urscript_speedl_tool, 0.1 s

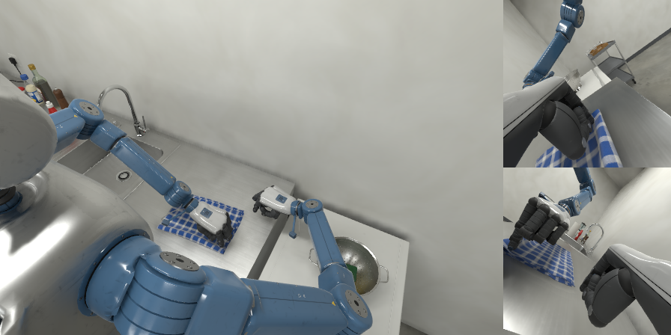R 56 1035 736, -45 84 29, -72 -54 44, 0, tips 30 62 114, 25 68 177, 9 62 106, -14 57 94, -31 55 85. L -91 1064 582, 31 94 -16, -84 34 42, 0, tips 30 -63 114, 24 -68 177, 9 -62 105, -15 -58 94, -31 -55 85. Camera 1149, 2 72 69, 100 -3 0

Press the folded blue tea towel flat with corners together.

speedl(in_tool([0.000, 0.000, 0.000, 0.00, 0.00, 0.00]), a=5) # right
rq_move(255) # right
set_thumb([0.000, 0.000, 0.000]) # right
set_index([0.000, 0.000, 0.000]) # right
set_middle([0.000, 0.000, 0.000]) # right
set_ring([0.000, 0.000, 0.000]) # right
set_little([0.000, 0.000, 0.000]) # right
speedl(in_tool([0.007, 0.004, 0.001, 0.00, 0.00, 0.00]), a=5) # left
rq_move(254) # left
set_thumb([0.000, 0.000, 0.000]) # left
set_index([0.000, 0.000, 0.000]) # left
set_middle([0.000, 0.000, 0.000]) # left
set_ring([0.000, 0.000, 0.000]) # left
set_little([0.000, 0.000, 0.000]) # left
